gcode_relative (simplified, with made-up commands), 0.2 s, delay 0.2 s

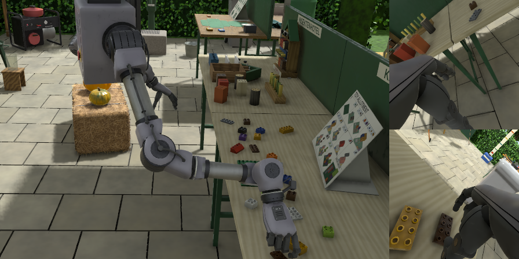R 386 -687 35, -1 -1 -100, -2 -100 1, 33, tips 15 13 112, 24 80 113, 5 43 74, -11 40 66, -27 38 59. L 344 484 25, 0 0 -100, -100 0 0, 96, tips 15 12 123, 26 -105 124, 5 -106 125, -16 -106 122, -40 -102 103. Base. Camera -171 -1513 819, 30 86 -40, 95 -31 4

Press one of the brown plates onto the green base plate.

T1 G91 G1 X-1.0 Y0.3 Z-8.3 A0.0 B0.0 C0.0 S33.2
